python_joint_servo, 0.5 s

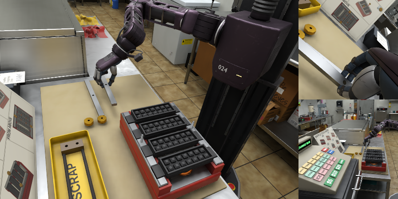R joints 104 83 -111 132 48 -73 79, 428 -316 68, 3 -1 -100, 93 -37 4, 14, tips 13 26 104, 20 52 105, 5 52 105, -8 34 48, -18 34 44. Torso joints 579. Base. Camera 797 207 484, -62 -51 -60, -70 71 11
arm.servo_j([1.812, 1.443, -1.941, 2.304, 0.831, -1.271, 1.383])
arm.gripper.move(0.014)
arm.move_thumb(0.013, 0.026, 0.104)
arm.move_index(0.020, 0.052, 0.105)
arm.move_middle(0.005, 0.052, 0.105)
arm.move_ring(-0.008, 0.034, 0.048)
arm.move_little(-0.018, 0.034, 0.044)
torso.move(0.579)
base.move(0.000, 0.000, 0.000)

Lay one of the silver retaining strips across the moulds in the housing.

arm.servo_j([2.105, 1.025, -2.093, 2.277, 1.046, -1.382, 1.665])
arm.gripper.move(0.000)
arm.move_thumb(0.014, 0.038, 0.100)
arm.move_index(0.019, 0.047, 0.104)
arm.move_middle(0.005, 0.045, 0.103)
torso.move(0.577)
